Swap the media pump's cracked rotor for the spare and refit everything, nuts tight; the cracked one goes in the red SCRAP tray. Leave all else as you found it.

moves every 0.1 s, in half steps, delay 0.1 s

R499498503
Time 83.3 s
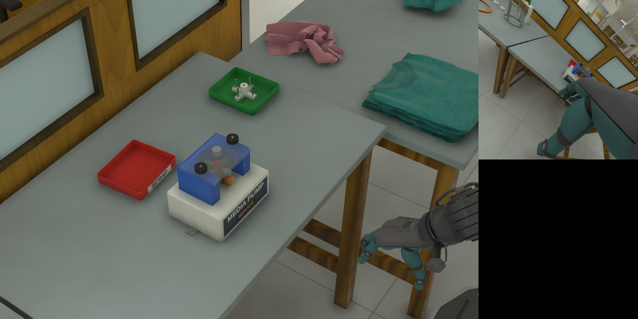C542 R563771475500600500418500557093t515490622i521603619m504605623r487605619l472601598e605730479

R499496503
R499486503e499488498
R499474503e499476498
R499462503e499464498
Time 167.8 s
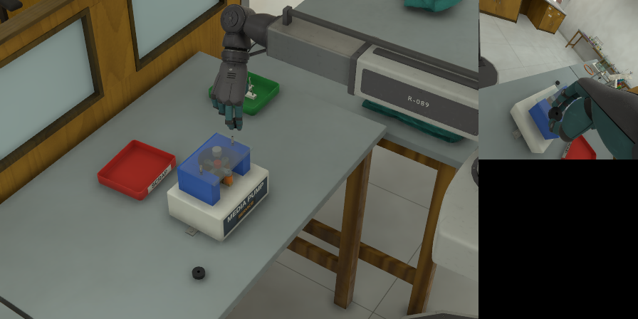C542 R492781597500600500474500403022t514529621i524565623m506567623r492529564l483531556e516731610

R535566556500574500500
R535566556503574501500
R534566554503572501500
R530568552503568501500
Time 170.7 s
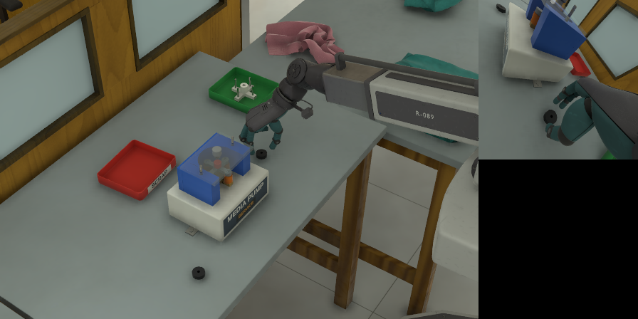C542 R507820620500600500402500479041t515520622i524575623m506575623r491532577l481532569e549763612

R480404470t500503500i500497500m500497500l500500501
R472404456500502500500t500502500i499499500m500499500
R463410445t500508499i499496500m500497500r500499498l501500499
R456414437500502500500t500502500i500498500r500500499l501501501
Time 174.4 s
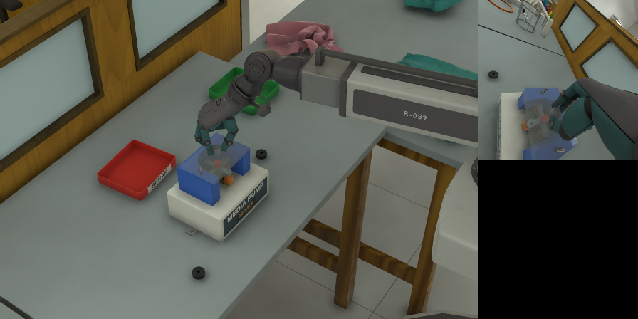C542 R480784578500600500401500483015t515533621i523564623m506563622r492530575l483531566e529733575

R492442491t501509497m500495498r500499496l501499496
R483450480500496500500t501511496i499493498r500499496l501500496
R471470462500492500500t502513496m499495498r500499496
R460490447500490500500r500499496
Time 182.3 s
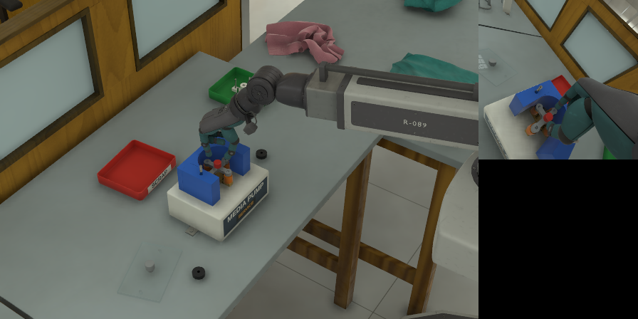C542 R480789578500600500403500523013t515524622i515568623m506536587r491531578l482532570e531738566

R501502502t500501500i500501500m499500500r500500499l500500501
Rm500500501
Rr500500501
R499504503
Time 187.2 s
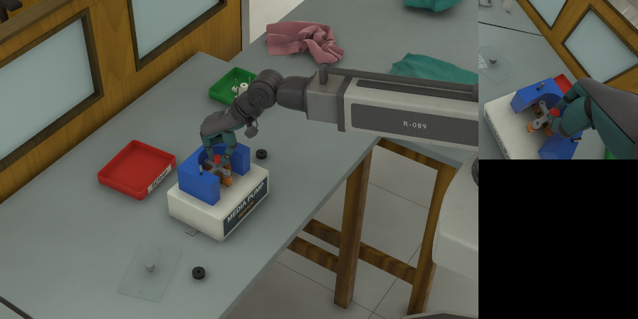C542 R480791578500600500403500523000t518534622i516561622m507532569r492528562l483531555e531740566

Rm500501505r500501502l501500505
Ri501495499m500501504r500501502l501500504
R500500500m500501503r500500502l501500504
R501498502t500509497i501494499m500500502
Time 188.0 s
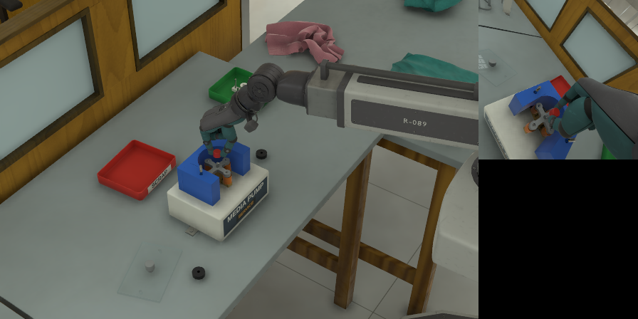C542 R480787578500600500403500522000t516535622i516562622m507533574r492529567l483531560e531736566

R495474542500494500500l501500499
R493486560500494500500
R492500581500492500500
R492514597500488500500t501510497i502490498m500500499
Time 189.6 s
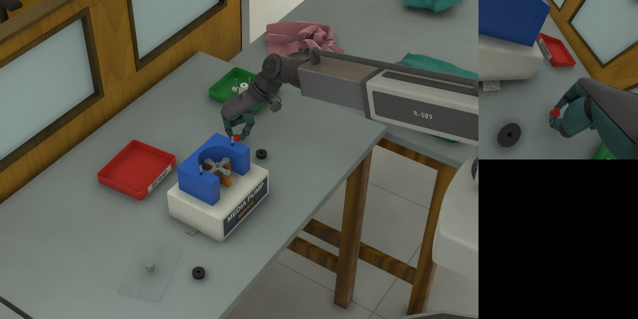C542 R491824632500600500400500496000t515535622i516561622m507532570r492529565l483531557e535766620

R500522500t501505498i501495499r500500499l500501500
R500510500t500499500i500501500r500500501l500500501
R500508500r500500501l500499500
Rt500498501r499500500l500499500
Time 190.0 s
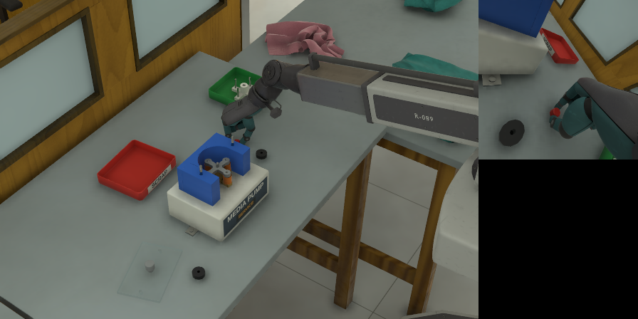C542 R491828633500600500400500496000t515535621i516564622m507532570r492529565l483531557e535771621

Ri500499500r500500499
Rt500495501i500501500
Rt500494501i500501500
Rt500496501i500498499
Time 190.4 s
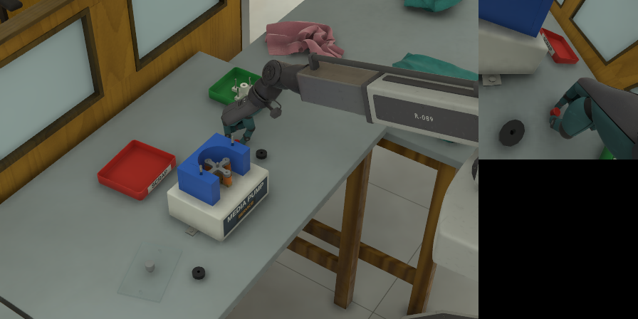C542 R491828632500600500400500496000t515535621i516565623m507532570r492529565l482530557e535771621

Rt500492502i500502500
Rt501487502i500506500m500500503r500500503l501500504
Rt501484502i500510501m499502511l500501508
Rt501482502i500511501m499501508r499502509l500501506
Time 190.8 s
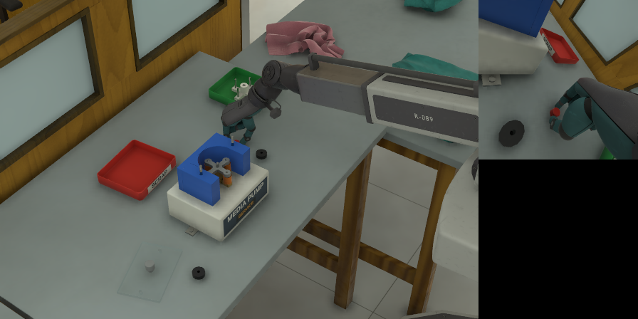C542 R490828632500600500400500496003t515533621i516568622m507532572r492529567l483530559e535771621

R501498502t500484502i499509500m500500508l500502509
R501486502t499492502i499502500m500503509r499502508l500502508
R499464498t499502500
R495440496500498500500t501514498i501490500m499502503r500500501l500501502
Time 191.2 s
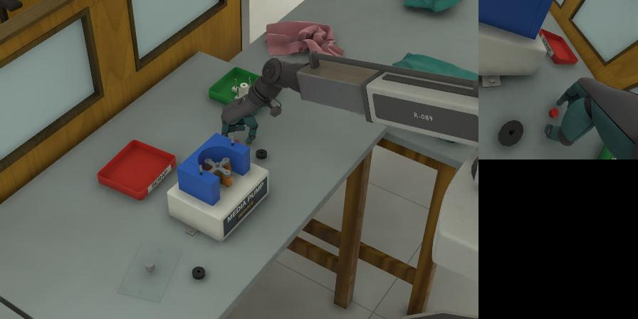C542 R491825633500600500400500496023t515518623i515577623m507534584r491531577l482532569e535770621

R488424484t500503499i501500500
R478416466500498500500t500502500i500499500m500501501r499500500l500500501
R468412449500496500500i499499500m500501501r500500501
R461412437500494500500t500506499i500490499m500500499r500500499l501500500
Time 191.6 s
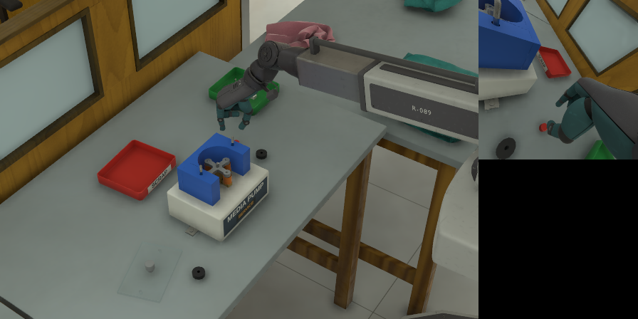C542 R488811628500600500400500495015t515525622i516574623m506536586r491531578l482532569e533756617

R460416428500494500500t499500500i500499500m500500501r500500499l500500501
R464422419498494501500t500499500i499500500m500500501
R474432408498494501500i500503500m500500501
R487444399498494501500
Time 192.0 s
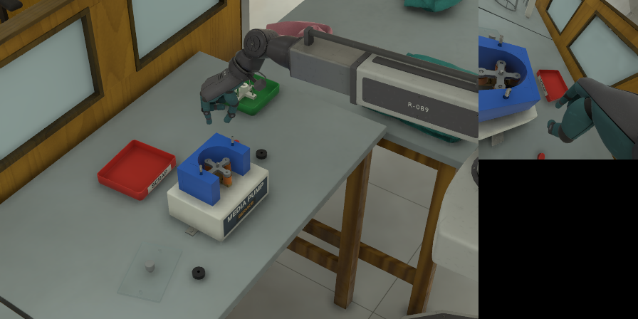C542 R479790610500600501401500490012t515526622i515570623m506536587r491531578l482532570e527740603

R498460397498494501500
R505474402498494501500
R507490417500494500500
R507504436
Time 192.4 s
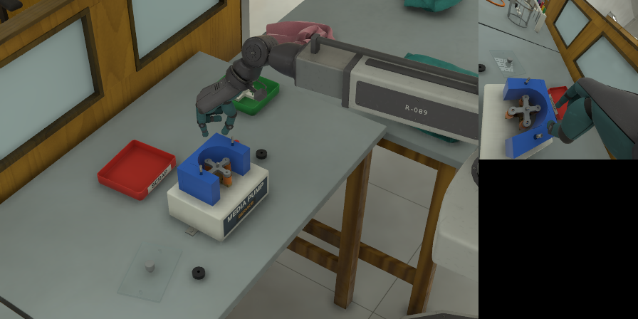C542 R479782589500600501401500486013t515525622i516570623m506536587r491531578l481532570e527732584

R505522458497498499500
R504538475497498499500
R501538490
R500530500
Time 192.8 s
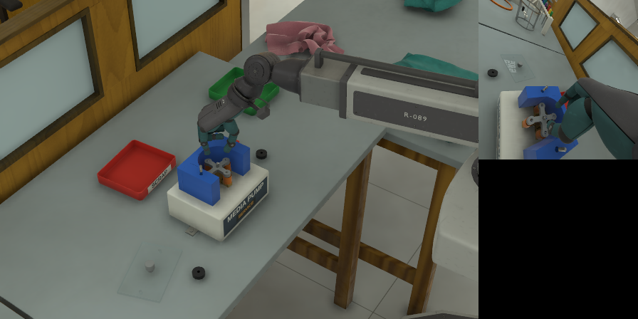C542 R480787578500600501401500484013t515525622i516570623m506536587r491531578l481532570e529735575

R499518503
R499510503
hold
hold
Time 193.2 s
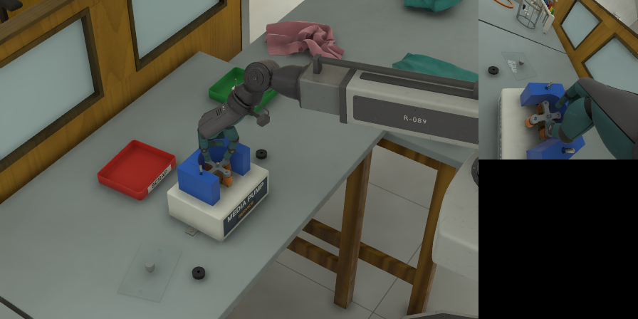C542 R480791578500600500401500484013t515525622i516570623m506536587r491531578l481532570e529739575

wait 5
R498504501500506500500
R498508501500512500500
R501518502500514500500
R501524502500512500500
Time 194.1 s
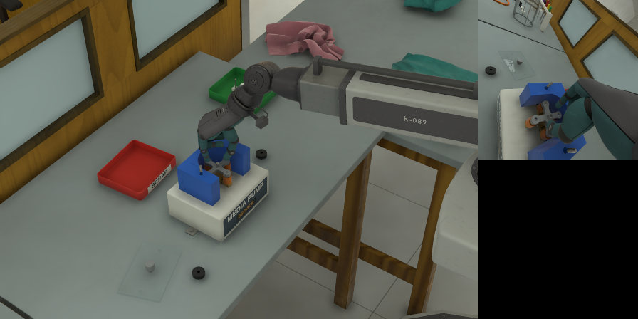C542 R480792578500600500401500487013t515525622i516570623m506536587r491531578l481532570e529740574

R500526500
R501524502500502500500t500502500i500502500
R499516503t500505500i500499500
R499510503i500495500
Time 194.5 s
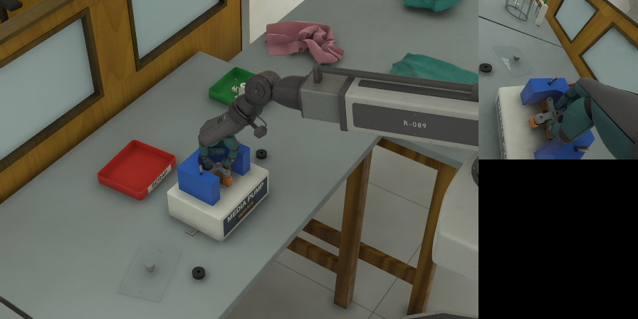C542 R480797578500600500400500494013t515525622i516570623m506536587r491531578l481532570e530744573

Rt500504500i500492500
Rt499501500i500492499
Rt500503499i500501500m500500499l501501500
Rt501508497i501498499m500499496r500499496l501500497
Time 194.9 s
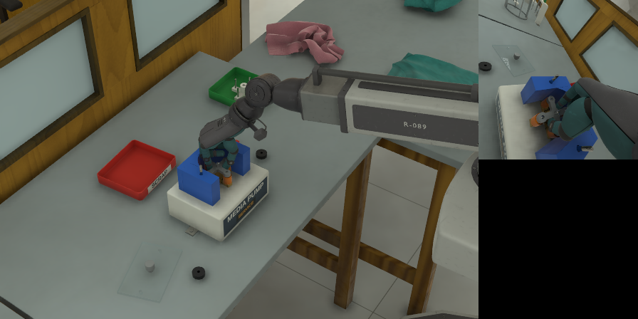C542 R480799578500600500400500494007t515529622i515565623m506536587r491531578l481532570e529745573

Rt501512496i501494499m500498496l502499496
Rt501510497m500498496r500499496
R498498501t501510497i501492498m500498496r500499496l502500496
R498490501t501510497i501491498m500498496r500499496l502500496
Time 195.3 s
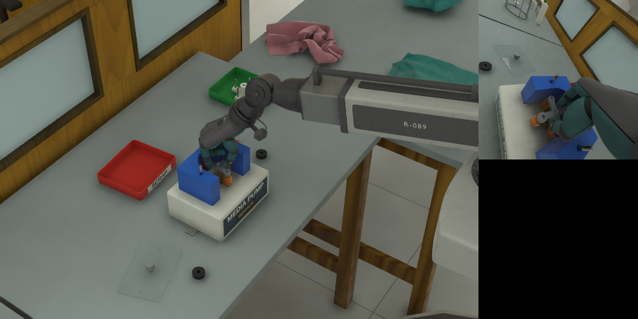C542 R480799578500600500400500494004t515531621i516565623m506535583r491531575l483531566e530745573

R499478503t501511497m500499496r500499496l501500496
R498458501m501499496r500499496l501499496
R496442500m501499496r500499496l500499496
R489438493500496500500m500499496r500499496
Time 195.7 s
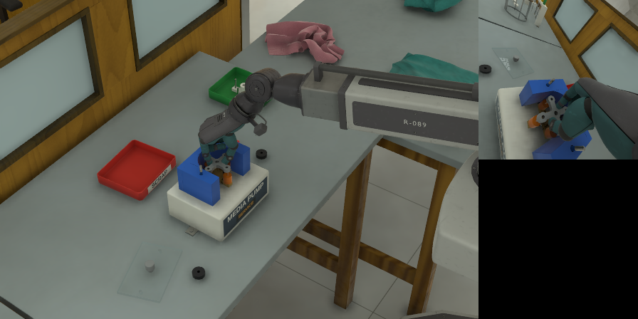C542 R480793578500600500400500494002t515532621i516565622m507533578r491529571l483531561e530741573

R478440483500494500500t501510497m500499496r500499496l500500498
R464456470500492500500m500499496r500500496
R449474460498488501500
R435494448498486501500m500500497r500500497l501501499
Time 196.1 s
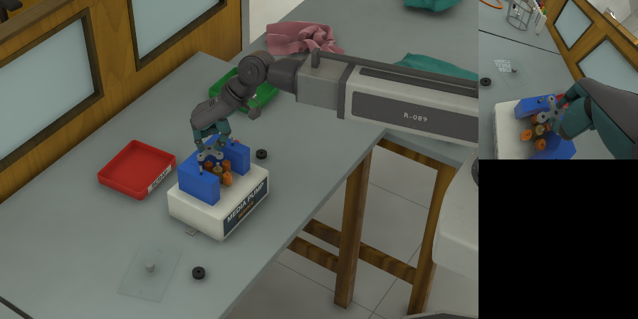C542 R475781573500600501401500490001t515532621i516565622m507532573r492528567l483530558e525731570

R425508435500482500500
R424516426500480500500
R427518422498480501500
R439516424498480501500
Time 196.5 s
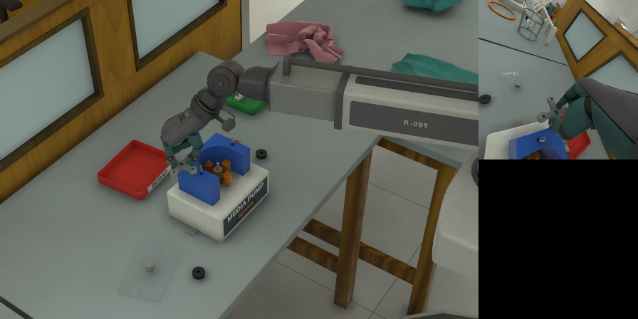C542 R459782559500600501403501477001t515532621i516565622m507532571r492528565l483531556e509731562

R453516428498482501500
R467512440498484501500m500501499r500501498
R478508455498488501500
R488506468498492501500
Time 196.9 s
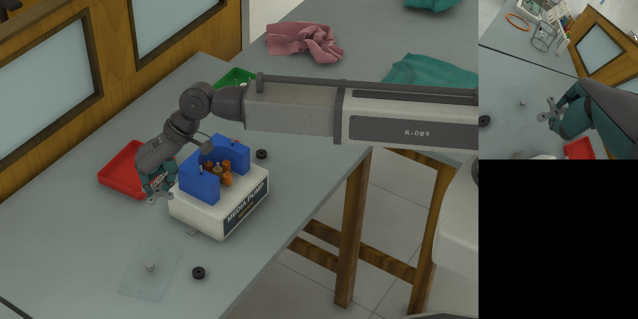C542 R448785543500600501407501463002t515532621i516565622m507532570r492528565l483531556e497734552

R492508475499494503500
R490514471500492500500
R487526461500490500500
R485548455498488501500
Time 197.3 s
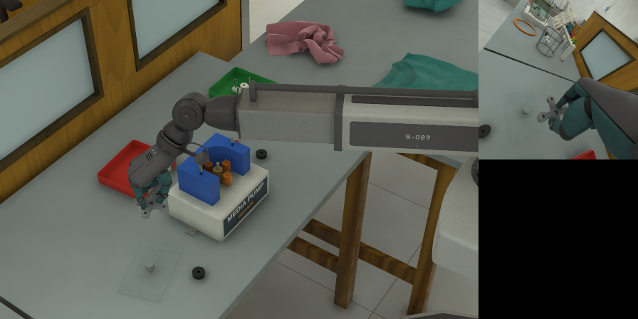C542 R445787535500600501409500458002t515532621i516565622m507533570r492529564l483531556e494736547

R486568457498490501500
R489580469500492500500
R494582482
R498572492498498501500
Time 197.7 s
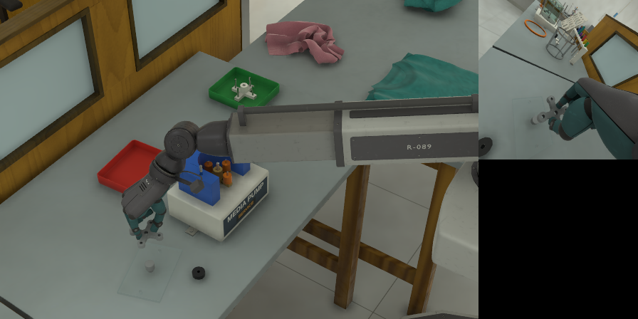C542 R442802526500600500413500451002t515532621i516565622m507533570r492529564l483531556e489748541

R499554498
R501534502500500500500
R501520502
R501512502
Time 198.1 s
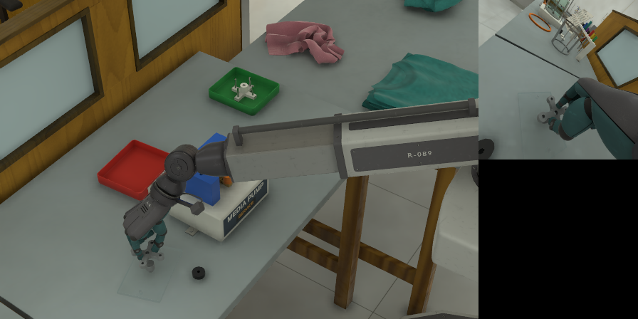C542 R442814525500600500413500450002t515532621i516565622m507533570r492529564l483531556e489759540

R499506503
R499502503
hold
hold
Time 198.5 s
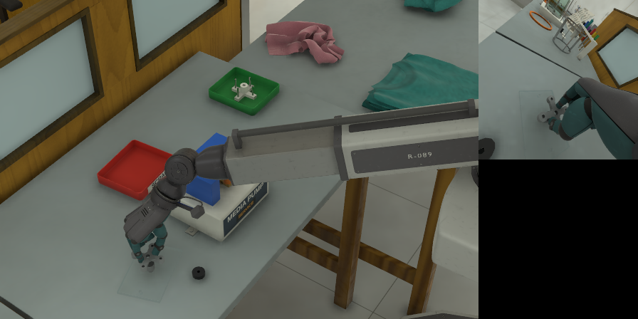C542 R442816525500600500413500450002t515532621i516565622m507533570r492529564l483531556e489761540

R499506503
R499516503
R499518503
R501514502t501507498i501493499
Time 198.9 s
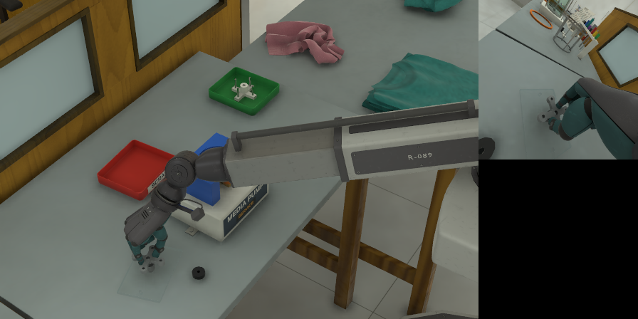C542 R442819525500600500413500450002t515532621i516565622m507533570r492529564l483531556e488763540

R501510502t500502500i500498500r500500499
R501506502t500499500i500500499r500500501
Ri500501500r499500500
Rt500499500r500500499
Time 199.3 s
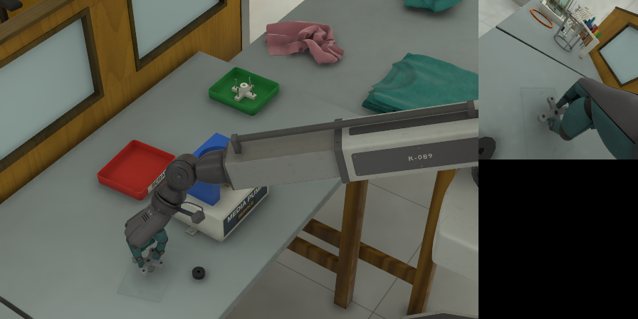C542 R442820525500600500413500450004t515531621i515566622m507533570r492529565l484531556e488765540

Rt500499500i500501500r500500499
Rt500498500i500501500
Rt500499500
Rt500497500i500503500
Rt500495500i500503500m500500504r500500503l500499503
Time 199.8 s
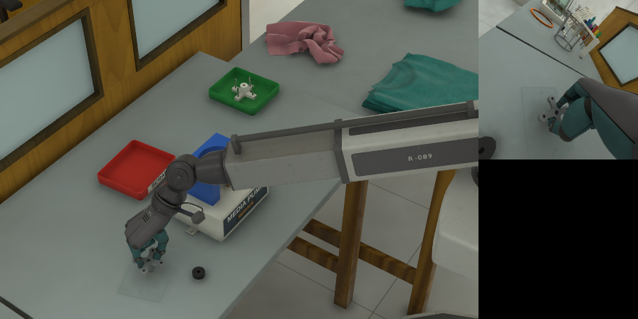C542 R442821525500600500413500450006t515529621i516568623m507533570r492529565l484531556e488765540

Rt500494500i500504500m500501506r499501505l499500505
Rm499502511r499501505l499501510
R501490502m499501506l499501507
R501476502m499500507r500501503l500500504
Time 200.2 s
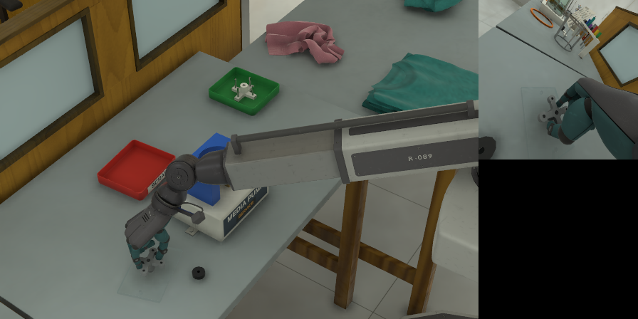C542 R442820525500600500413500450015t515524621i516572623m507534578r491530571l482531563e488765540

R500458504i499500500m500501506r500501503l500500505
R502442508r500501503
R510426517498504501500r500501503
R520416530498508501500t500501500i500501500m500502502r500501503l500502504
